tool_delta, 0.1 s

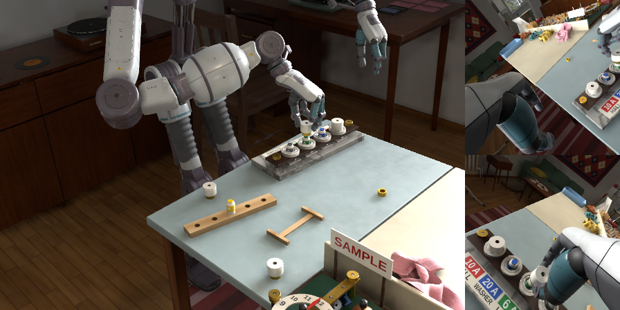R 174 773 1479, 0 100 0, 80 0 -60, 18, tips 21 31 153, 23 82 154, 9 55 78. L 398 691 1701, -1 100 0, -39 0 92, 32, tips 21 -21 153, 22 -94 154, 9 -54 92. Base. Camera 1673, -3 51 86, 100 6 0

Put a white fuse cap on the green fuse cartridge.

R499500506500500500485t501514497i502488497m500500500 L500500500500500500501t500500500i500499500m500500499 B500500500
